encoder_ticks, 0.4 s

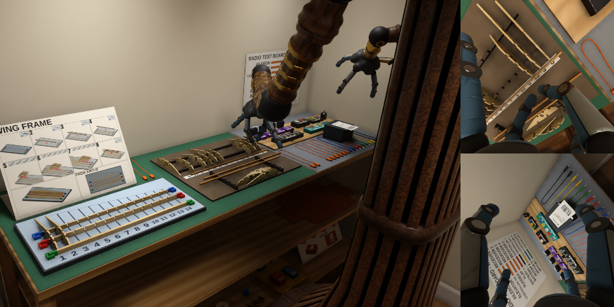R joints 105 81 -119 135 21 -71 -42, 485 -593 1092, 49 -41 -77, 12 90 -41, 195, tips 0 -110 179, 109 0 179, 0 109 179, -109 0 179. L joints -12 28 -30 72 13 -97 131, 628 -96 856, 0 2 -100, 0 -100 -2, 11, tips 0 15 178, 145 0 159, 0 -15 179, -144 0 160. Torso joints 536. Base. Camera -478 1077 1483, 67 -62 -40, -66 -75 5
3247,2972,691,3588,2285,1244,1567,195,0,-110,179,109,0,179,0,109,179,-109,0,179,1907,2362,1702,2872,2197,943,3542,11,0,15,178,145,0,159,0,-15,179,-144,0,160,536,0,0,2048

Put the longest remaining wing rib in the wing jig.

3249,2972,691,3591,2284,1244,1568,195,0,-110,179,109,0,179,0,109,179,-109,0,179,1839,2509,1734,2611,2247,1064,3515,11,0,15,178,147,0,157,0,-16,178,-146,0,157,536,0,0,2048
